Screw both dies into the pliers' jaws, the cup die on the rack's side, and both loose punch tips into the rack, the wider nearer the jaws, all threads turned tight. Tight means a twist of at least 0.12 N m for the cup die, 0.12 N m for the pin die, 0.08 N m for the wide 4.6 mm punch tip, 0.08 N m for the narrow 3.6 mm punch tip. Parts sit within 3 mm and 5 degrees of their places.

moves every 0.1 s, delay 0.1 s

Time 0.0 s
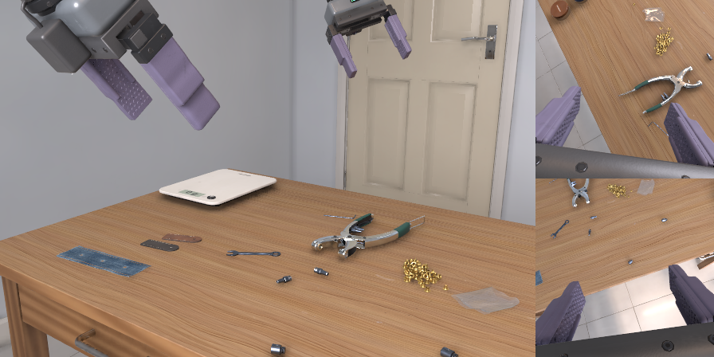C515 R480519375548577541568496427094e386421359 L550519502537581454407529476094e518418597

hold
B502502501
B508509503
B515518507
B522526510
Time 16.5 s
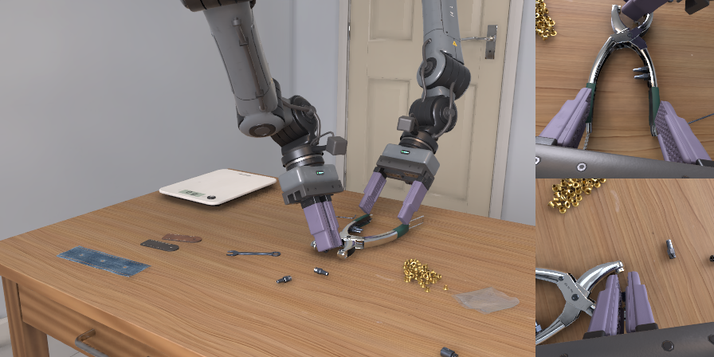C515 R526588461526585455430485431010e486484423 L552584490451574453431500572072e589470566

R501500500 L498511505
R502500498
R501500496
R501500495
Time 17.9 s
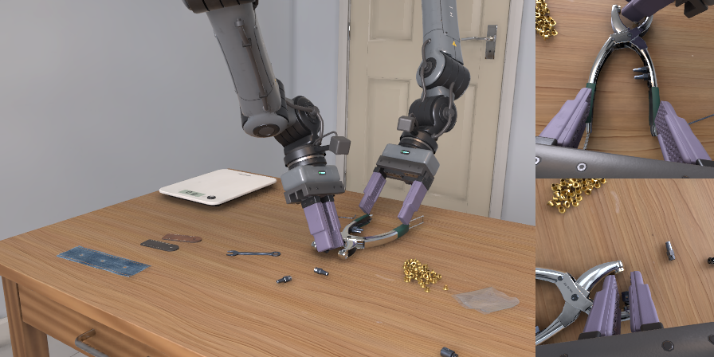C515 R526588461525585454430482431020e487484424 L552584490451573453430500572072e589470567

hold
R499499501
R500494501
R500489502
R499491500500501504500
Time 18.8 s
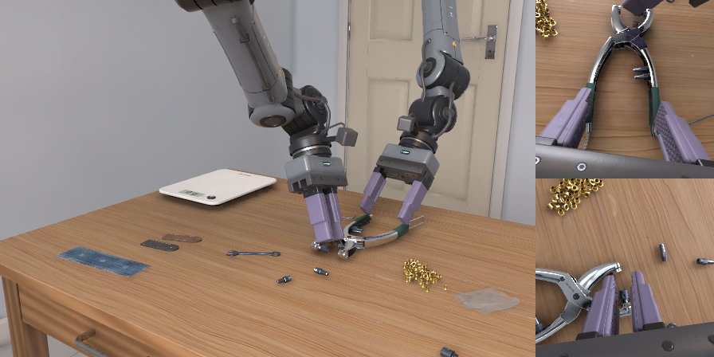C515 R526584461517587453431477431018e484484422 L552584490451574453430500572072e589470567

R498500499500500502500
hold
R499500500500500500482
hold
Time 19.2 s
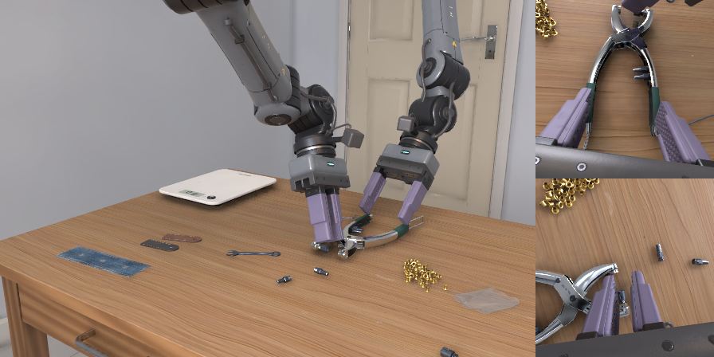C515 R525584460513587453432474432018e482484423 L552584490451573453430500572072e589470567

hold
hold
hold
hold
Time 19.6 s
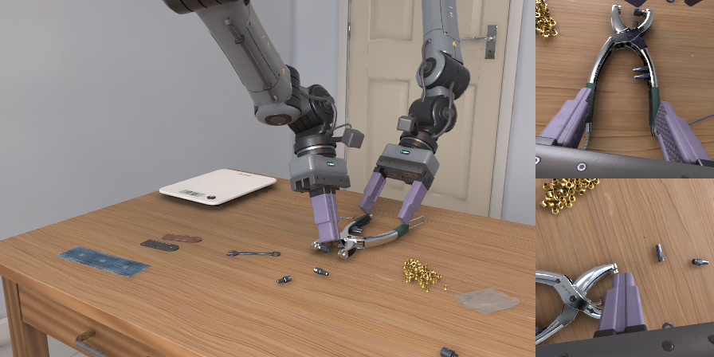C515 R525584460513588453432474432000e482484423 L552584490451573453430500572072e589470567

R499501501
R497504499
R496507499
R500506502
R505505507
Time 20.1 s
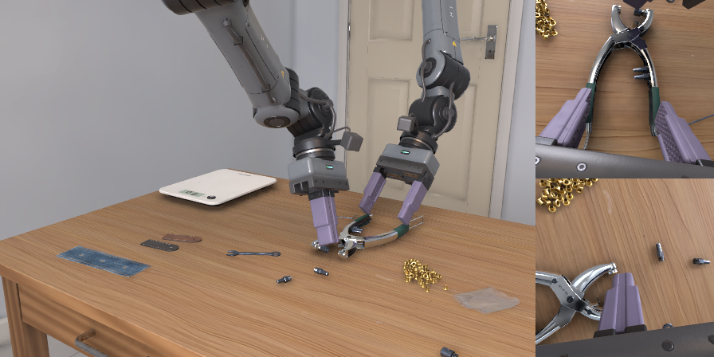C515 R525586460513587453432474432000e482485423 L552584490451574453430500572072e589470567

R507506509
R506505508
R502501504
R500497502
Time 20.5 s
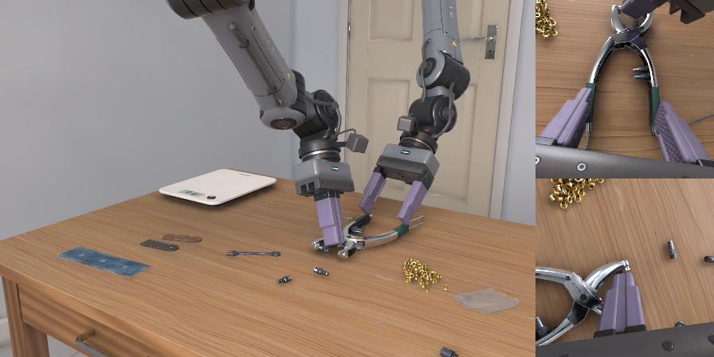C515 R528587463513587453432473432000e483486427 L552584490451573453430500572072e589470567

R495495496
R489495490
R490500491
R495505496
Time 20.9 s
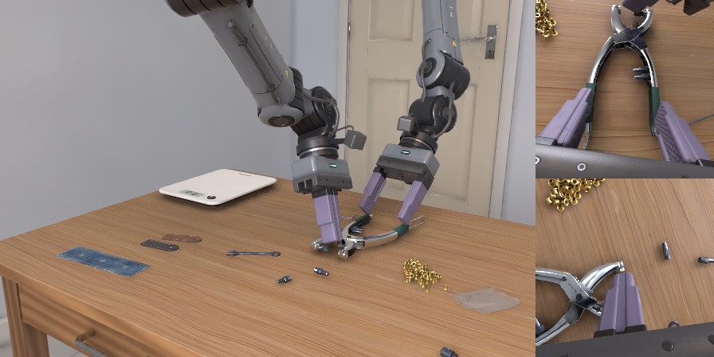C515 R526585461513587453432474432000e482485424 L552584490451573453430500572072e589470567

R501506502
R504505506
R507506509
R507505509
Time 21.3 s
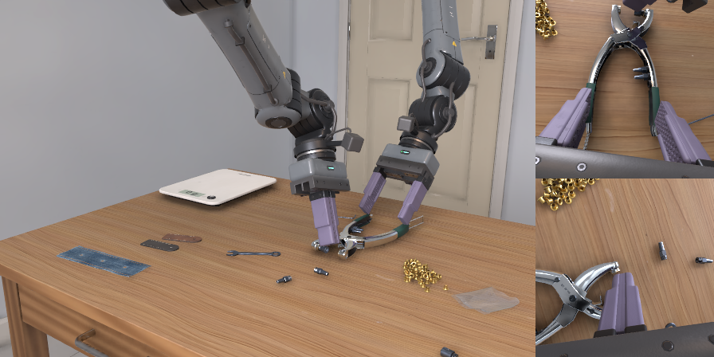C515 R526586461513587453432473432000e482485425 L552584490451574453430500572072e589470567

R504502505
R500497501
R495494496
R489495491
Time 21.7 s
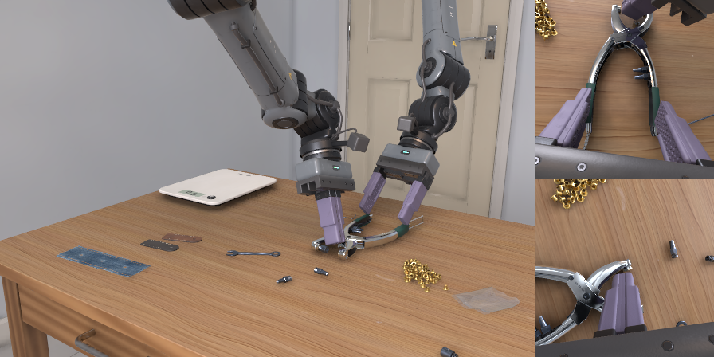C515 R528586463513587453432474432000e483486426 L552584490451573453430500572072e589470567

R490501491
R495505496
R500505503
R504505507
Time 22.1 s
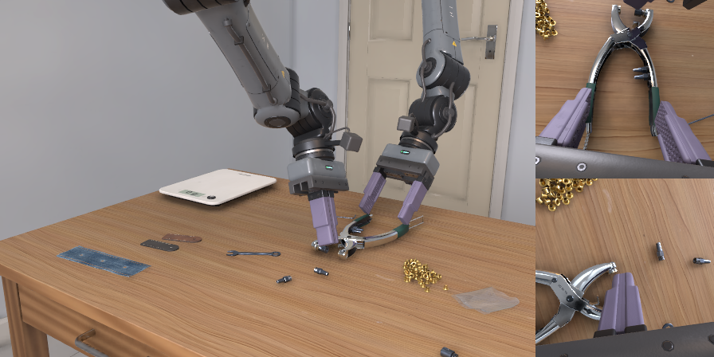C515 R525586460513588453432474432000e482485423 L552584490451574453430500572072e589470567

R506506509
R506506508
R501504504500500500500
R500503502
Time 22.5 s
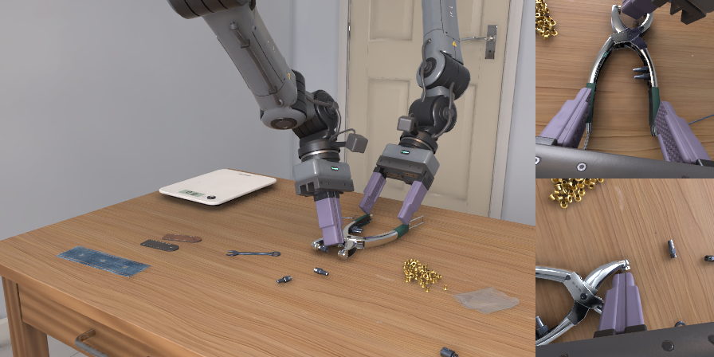C515 R527587463513587453432473432000e483486427 L552584490451573453430500572072e589470567

hold
hold
hold
hold
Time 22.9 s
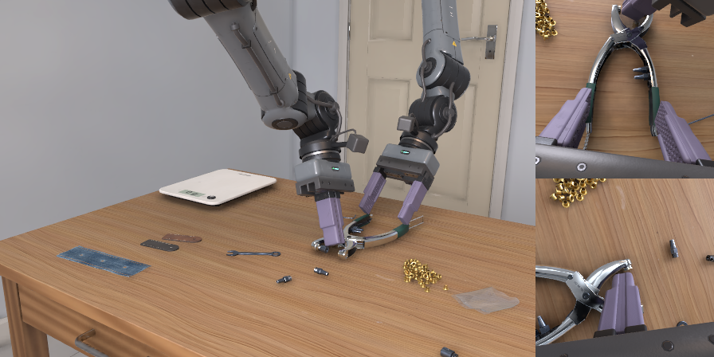C515 R528587463513587453432473432000e484486427 L552584490451574453430500572072e589470567

hold
hold
hold
hold
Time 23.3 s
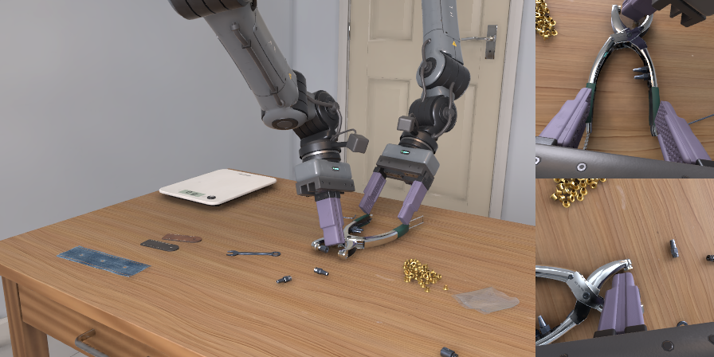C515 R528587463513587453432474432000e484486427 L552584490451573453430500572072e589470567

R499500501
R498497500
R494496495
R489496490
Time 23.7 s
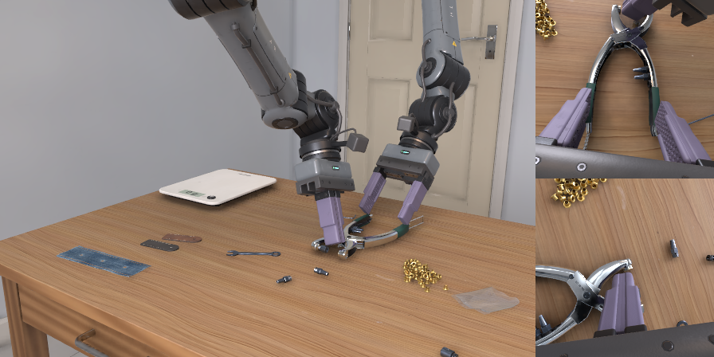C515 R528586463513587453432474432000e484486426 L552584490451573453430500572072e589470567

R490500491
R495505497
R500506503
R504506507
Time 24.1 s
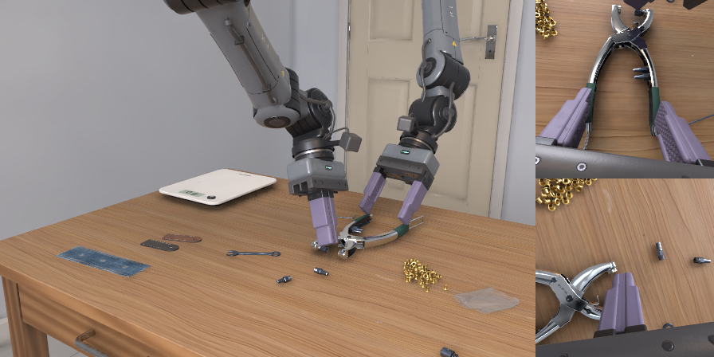C515 R525586460513587453431474432000e482484423 L552584490451574453430500572072e589470567

R506507509
R506507509
R502503505
R500499502
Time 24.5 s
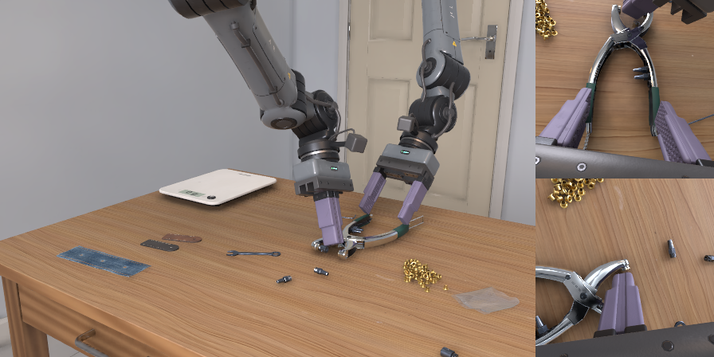C515 R527587463513587453432473432000e484486426 L552584490451573453430500572072e589470567

R495496497
R490496491
R490500490
R494505496
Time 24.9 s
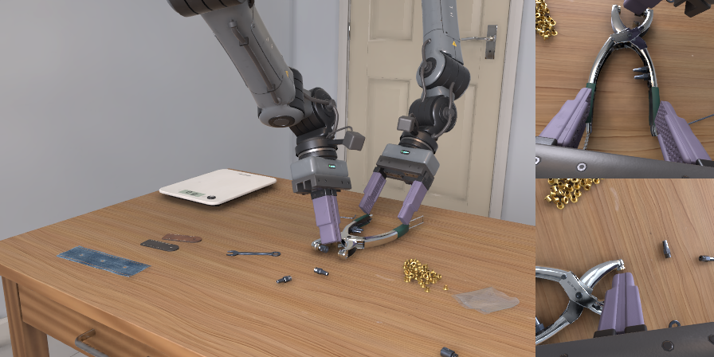C515 R525585461513587453432474432000e483485424 L552584490451573453430500572072e589470567

R500506503
R503506507
R505507509
R505507509
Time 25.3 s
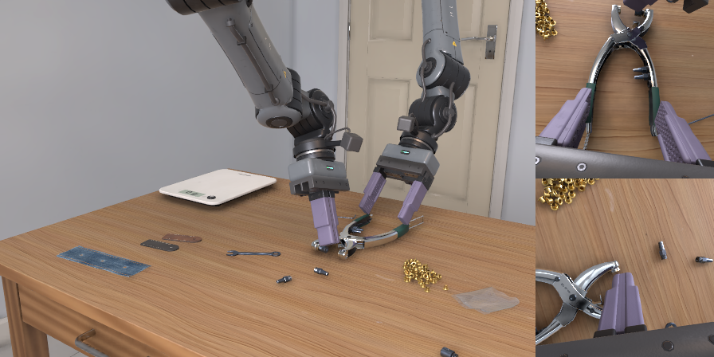C515 R526586461513587453431474432000e483485424 L552584490451574453430500572072e589470567

R501502504
R500498502
R495496497
R489496491
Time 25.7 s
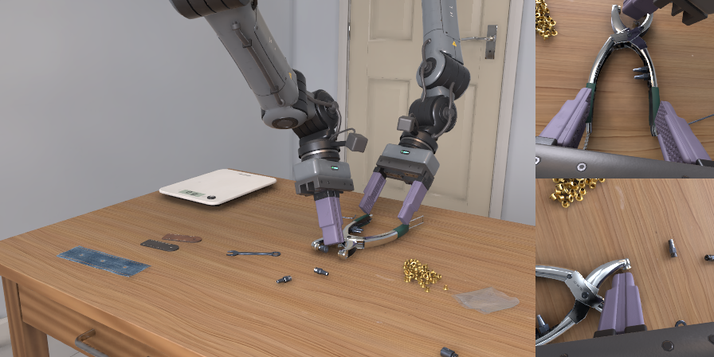C515 R527586463513587453432474432000e484486426 L552584490451573453430500572072e589470567

R490501491
R495505496
R500505503e498504507
R504506506
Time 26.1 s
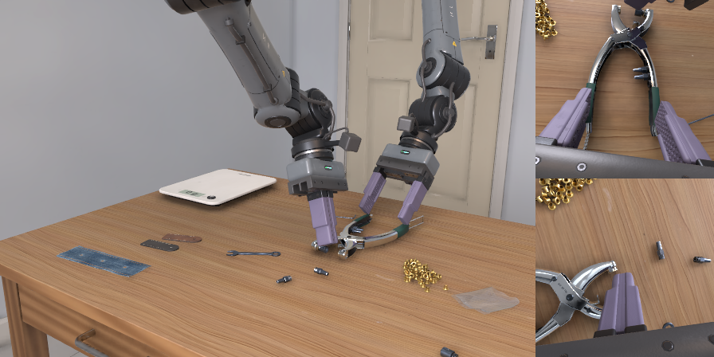C515 R525586460513587453432474432000e482484423 L552584490451574453430500572072e589470567

R506507509
R507507510
R504504507
R500498502
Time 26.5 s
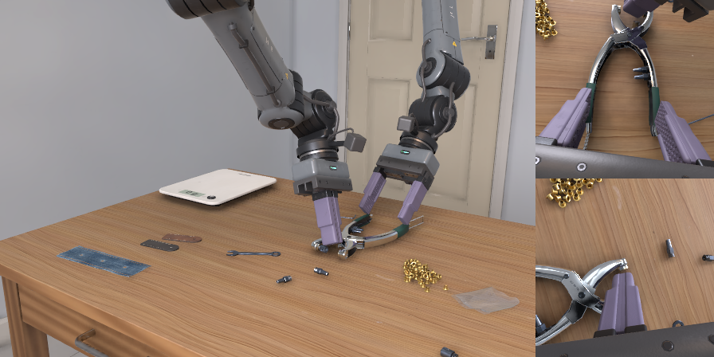C515 R527587463513587453432473432000e483486427 L552584490451574453430500572072e589470567

R495496496
R489496491
R490501491
R495505496
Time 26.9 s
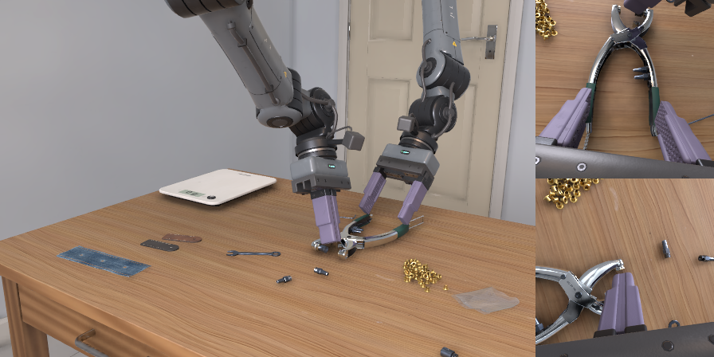C515 R525585461513587453432474432000e482485424 L552584490451574453430500572072e589470567

R500505502
R504506506
R506507509
R508508511
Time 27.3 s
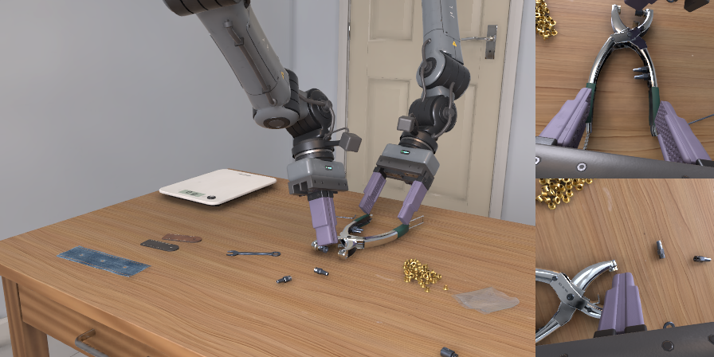C515 R525586461513587453431473432000e482485424 L552584490452574453430500572072e589470567

R505507508
hold
R499504501
hold
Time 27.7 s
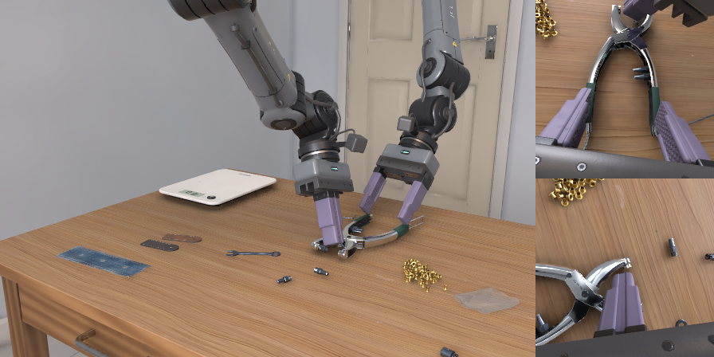C515 R527587463513587453432473432000e484486427 L552584490451574453430500572072e589470567

hold
hold
R499501501
R499498501
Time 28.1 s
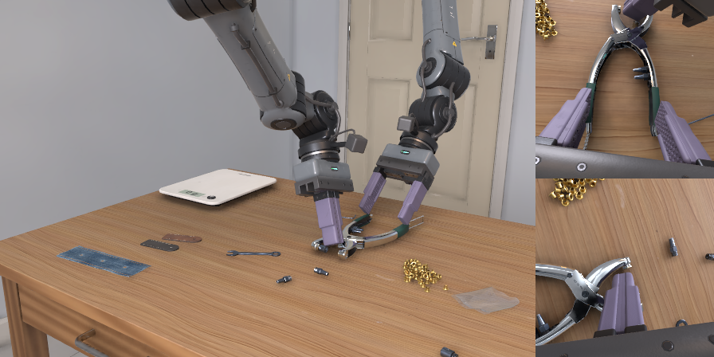C515 R527587463513587453432473432000e484486427 L552584490451574453430500572072e589470567

R494496496
R490495491
R490500491
R495505496
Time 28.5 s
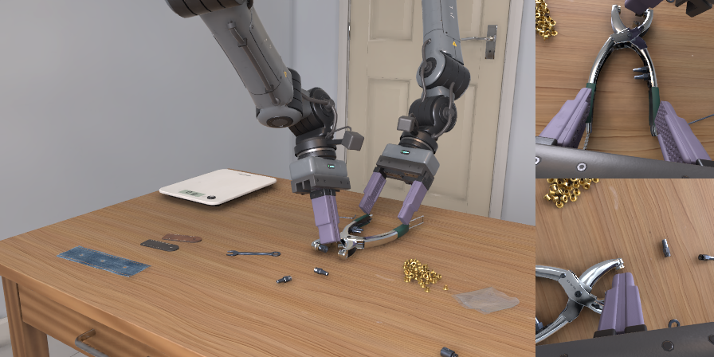C515 R525585462513587453432474432000e483485424 L552584490451574453430500572072e589470567

R500506502
R504506506
R506507509
R508507510
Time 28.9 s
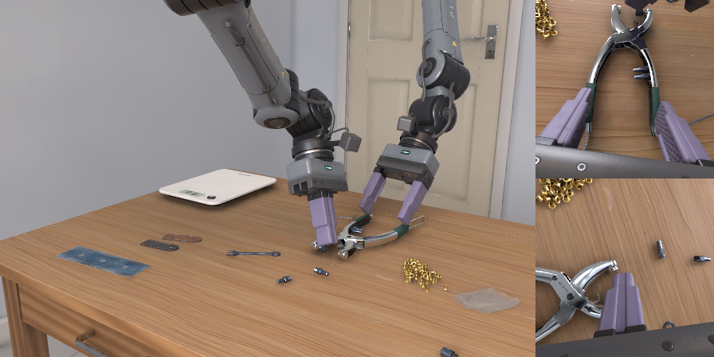C515 R525586461513587453432473432000e483485424 L552584490452574453430500572072e589470567

R504504507
R500498502
R495496496
R490496491
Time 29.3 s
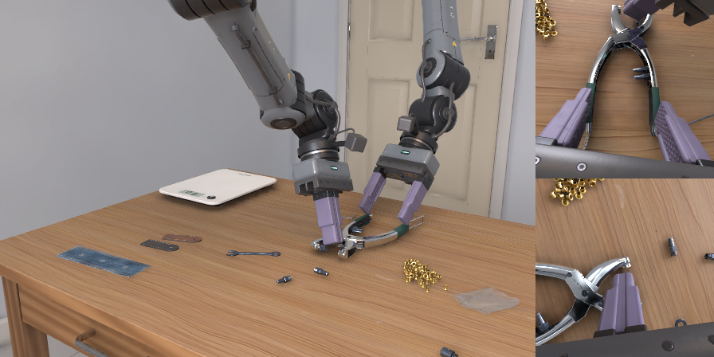C515 R527586464513587453432474432000e484486426 L552584490451574453430500572072e589470567

R490501491
R495505496
R500505502
R504506506
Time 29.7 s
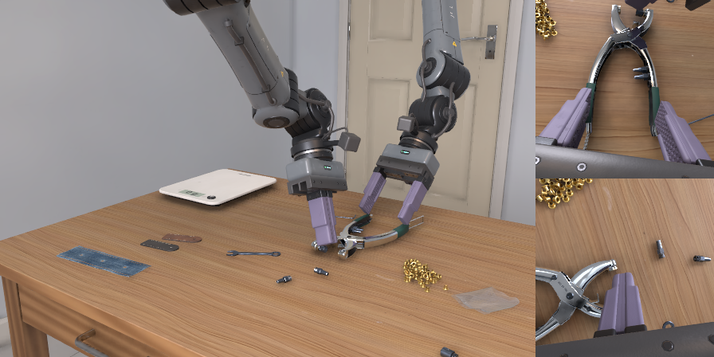C515 R524586461513588454432474432000e482485423 L552584490451574453430500572072e589470567

R506507509
R507507510
R504504506
R500498502
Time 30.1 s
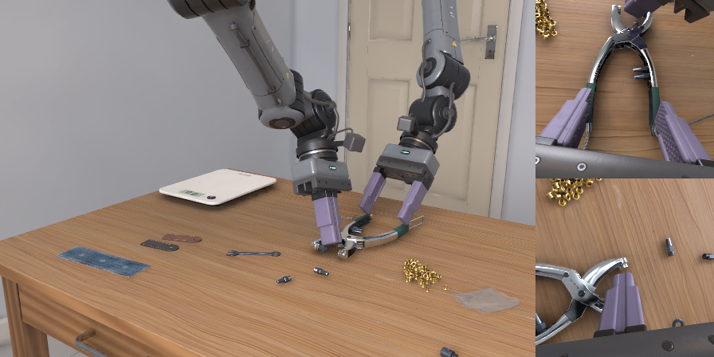C515 R527587463513587453432473432000e484486427 L552584490451574453430500572072e589470567

R495496496
R490496490
R490500491
R495505497
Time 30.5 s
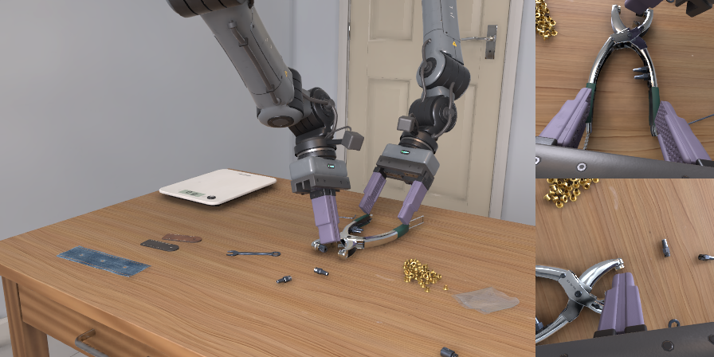C515 R525585461513587453432474432000e483485424 L552584490451574453430500572072e589470567

R501506503
R504506507
R506507508
R506507508
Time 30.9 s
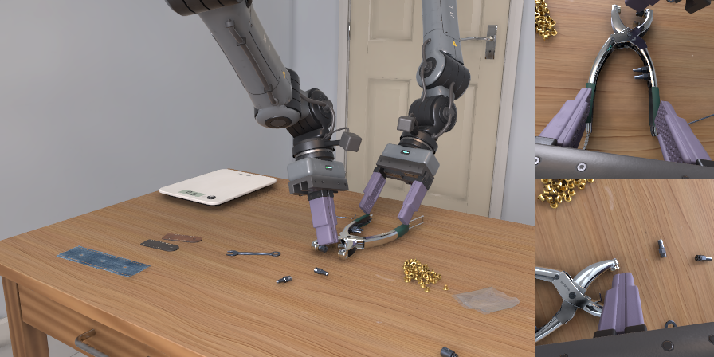C515 R525586462513587453432474432000e483485424 L552584490451574453430500572072e589470567

R501502504
R500498501
R495496496
R490496491
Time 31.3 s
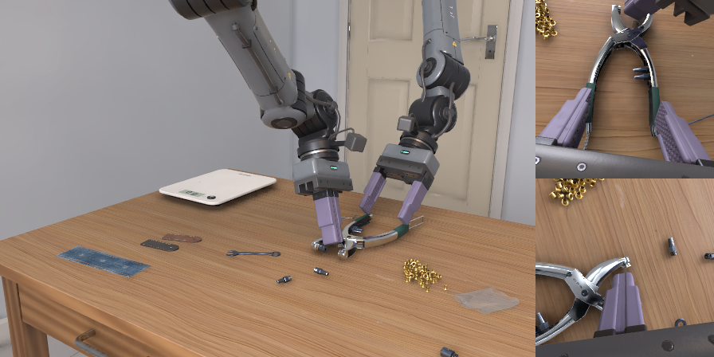C515 R527586464513587453432474432000e484486426 L552584490451574453430500572072e589470567

R490501491
R495505496
R500505503
R503506506
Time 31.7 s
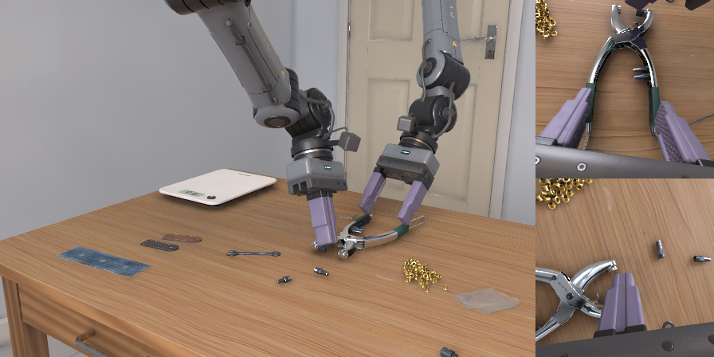C515 R524586461513587453432474432000e482485423 L552584490451574453430500572072e589470567

R506507509
R506507509
R504504506
R501499503
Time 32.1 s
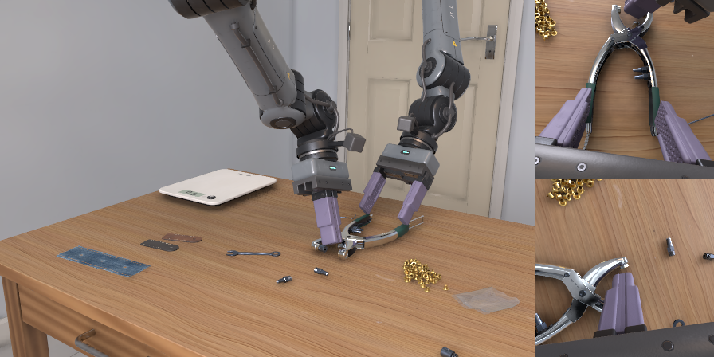C515 R527587463513587453432474432000e484486426 L552584490451574453430500572072e589470567

hold
R500499501
hold
R499500500
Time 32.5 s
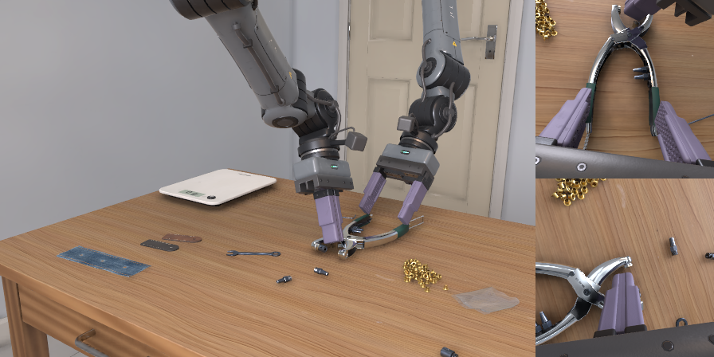C515 R527586464513587453432474432000e484486426 L552584490451574453430500572072e589470567

R499500500501500499514
R497499499506500494500e493497490
R496497497510500489500
R493497496512500487500
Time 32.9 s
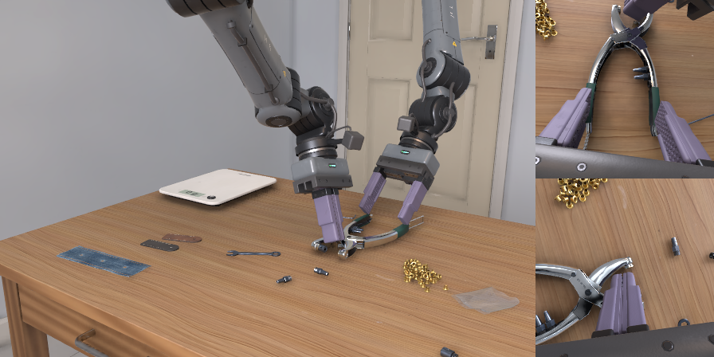C515 R527586464519589459430482431007e483485424 L552584490451573453430500572072e589470567

R496498498514500487500
R495500498514500487500
R495500497514500487500
R495501497514500487500
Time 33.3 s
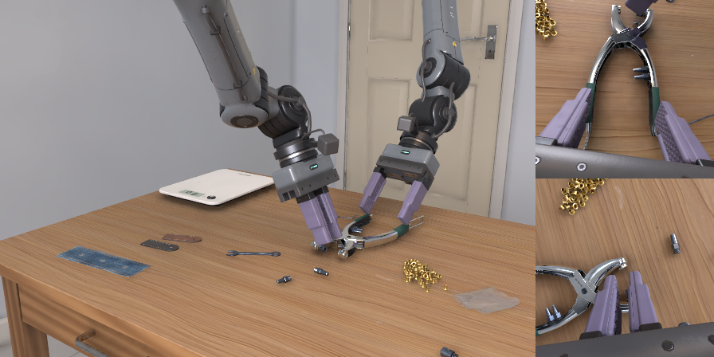C515 R525585462537590476429511430014e478480414 L552584490451574453430500572072e589470567

R495503497513500488500
R497506500508500493500
R500507502
R502507503
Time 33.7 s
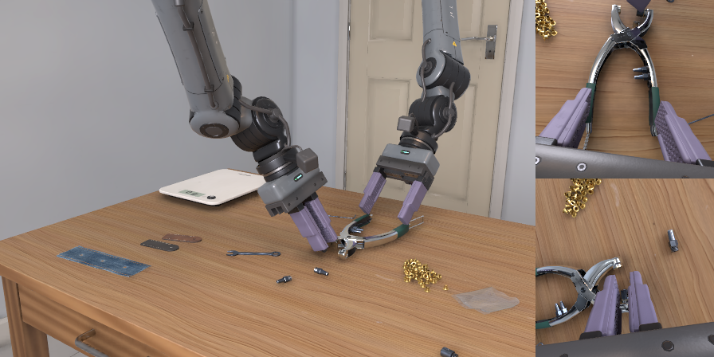C515 R524586461550586489432531433014e473478409 L552584490451574453430500572072e589470567

R500505501500500500486
R499503501
hold
hold
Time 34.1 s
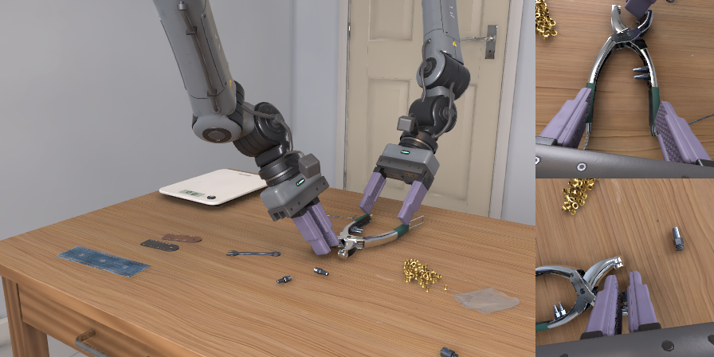C515 R525588462550586489432531433010e474479411 L552584490451574453430500572072e589470567

R499500501499500501500
R499500501494500506500
R499500501488500512500
R499500501484500516500
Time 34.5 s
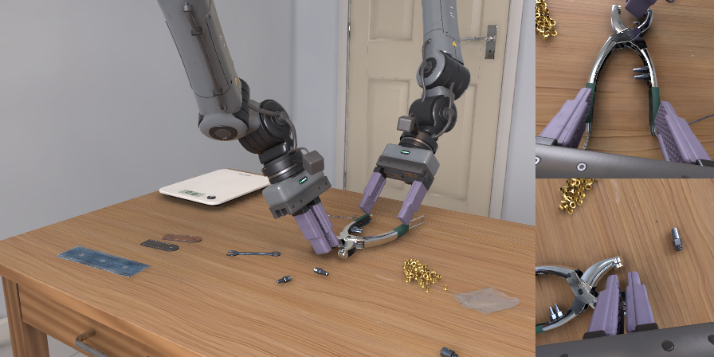C515 R525588462544588484430522432010e474479412 L552584490451574453430500572072e589470567

R499500501481500518500
R499500501480499519500
R499500501481500519510
R499500501488500512504
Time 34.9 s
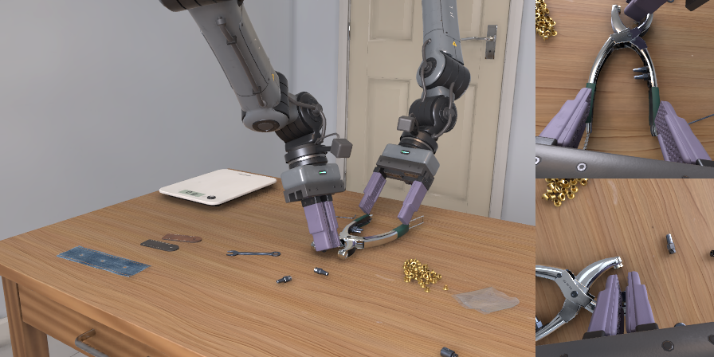C515 R525588462518589458430482431010e481484421 L552584490451573453430500572072e589470567

hold
hold
hold
hold
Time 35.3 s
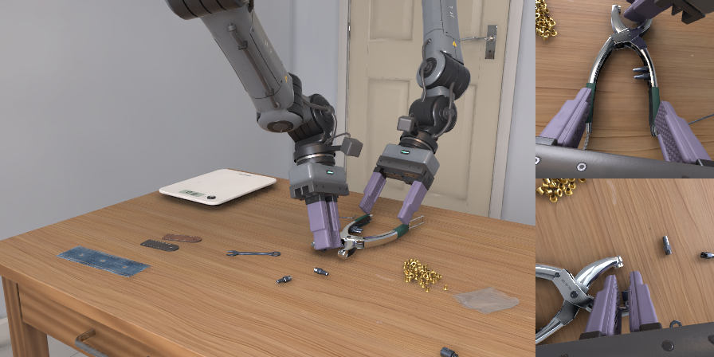C515 R525588462512587452432472432014e483486426 L552584490451573453430500572072e589470567

R499501500502500498500
R499502499513500487500
R498501499524500477500
R498500499527500474500
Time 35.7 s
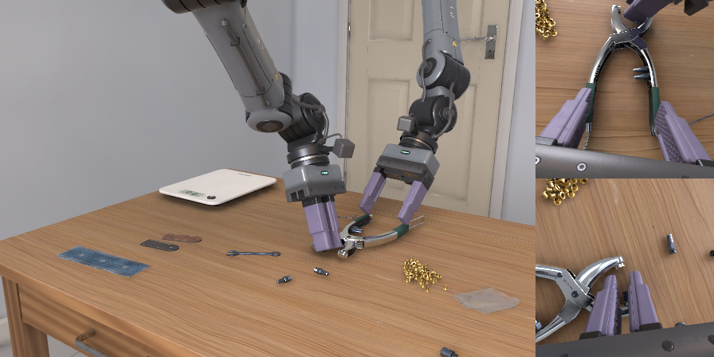C515 R525588462524590464429491430014e482484422 L552584490451573453430500572072e589470566

R498500501525500476486
R498499501515500485500
hold
R499501501501500499500
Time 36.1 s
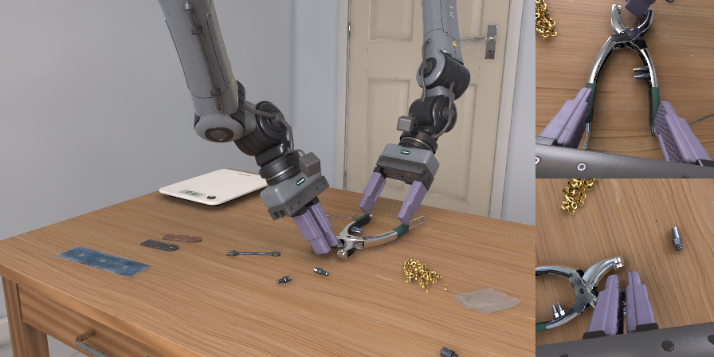C515 R525588462549586489432530433010e475479411 L552584490451574453430500572072e589470567

R499501501500500501500
R500500501495499506500
R500500501489499511500
R500501501483500516500
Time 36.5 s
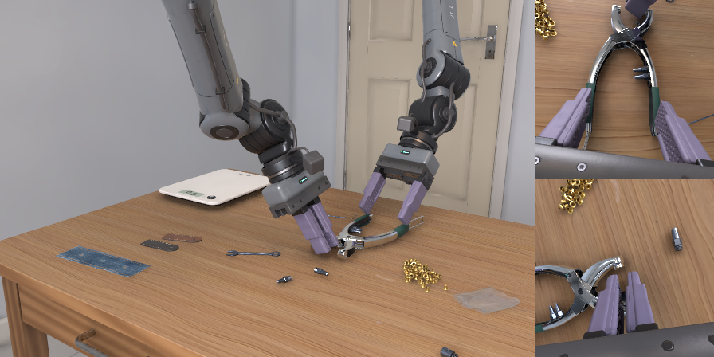C515 R525588462544588484431522431010e476479411 L552584490451573453430500572072e589470567

R500501501480500518500
R500501501479500519500
R499500501481500519510
R499500501488500512504
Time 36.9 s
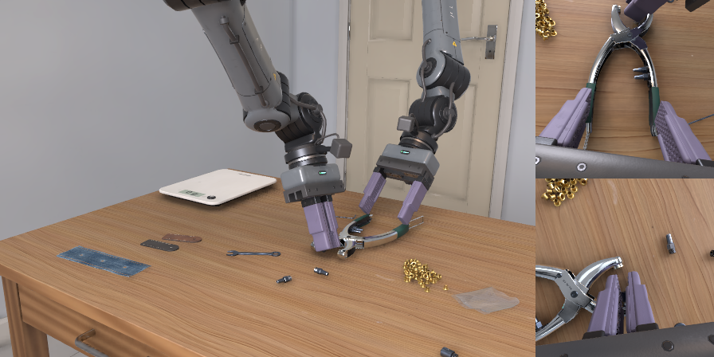C515 R525588462518589458430482431010e482484421 L552584490451573453430500572072e589470567

hold
hold
R500500501503500498500
R500501500513500487500
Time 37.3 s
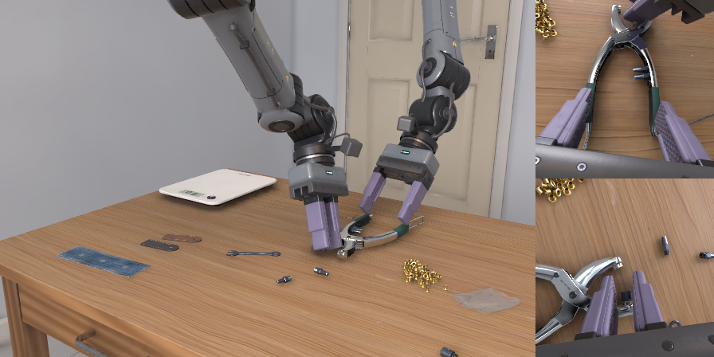C515 R525588462512587452432473432016e484486426 L552584490451573453430500572072e589470567

R499502499524500476500e485484462
R498501499528500474500
R497499500525500476486
R499499500515500485500
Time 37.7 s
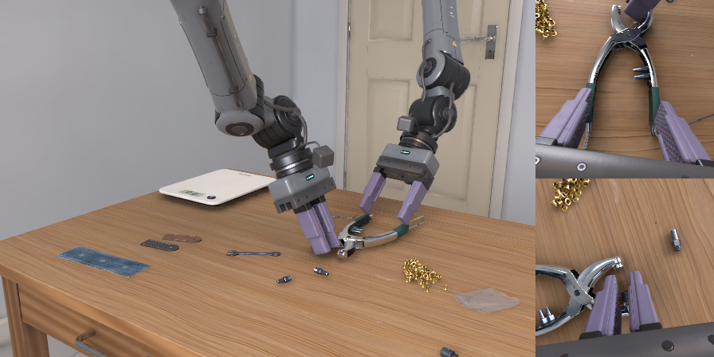C515 R525588462542589482430519431011e478480414 L552584490451574453430500572072e589470567

hold
hold
R499500500499500501500
R499499500494500506500
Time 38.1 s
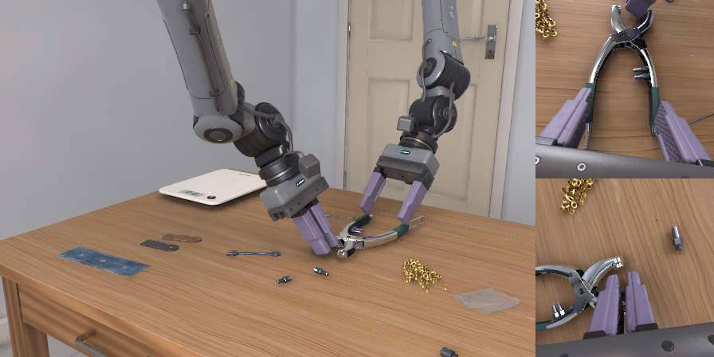C515 R525588462549586489432530433010e475479411 L552584490451573453430500572072e589470566

R500500501488500511500
R500500501484500516500
R500500501481500518500
R500500501479500519500
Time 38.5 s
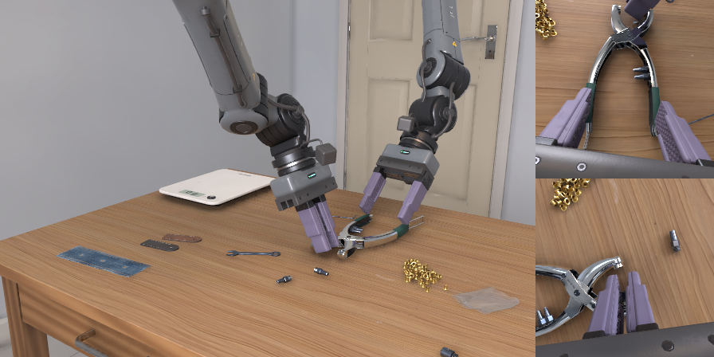C515 R525588462532591472429503430010e478481414 L552584490451573453430500572072e589470566

R500500501480500519500
R499500501488500512500
hold
hold
